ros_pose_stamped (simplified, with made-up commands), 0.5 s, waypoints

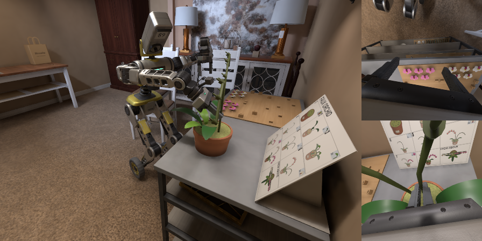R 742 -164 942, 65 42 -63, 50 -86 -7, 7. L 302 279 978, 14 0 -99, 0 100 0, 110. Base. Camera 1086 -712 1244, -64 61 -46, 69 73 0
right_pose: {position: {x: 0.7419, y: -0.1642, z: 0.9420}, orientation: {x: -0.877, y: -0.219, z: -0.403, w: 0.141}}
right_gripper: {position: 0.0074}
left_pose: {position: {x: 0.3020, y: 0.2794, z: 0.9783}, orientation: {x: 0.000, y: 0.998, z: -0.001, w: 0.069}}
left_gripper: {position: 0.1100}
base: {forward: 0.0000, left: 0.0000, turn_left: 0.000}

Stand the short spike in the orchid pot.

right_pose: {position: {x: 0.7427, y: -0.1644, z: 0.9100}, orientation: {x: -0.877, y: -0.220, z: -0.405, w: 0.138}}
right_gripper: {position: 0.0000}
left_pose: {position: {x: 0.3019, y: 0.2793, z: 0.9783}, orientation: {x: 0.000, y: 0.998, z: -0.001, w: 0.069}}
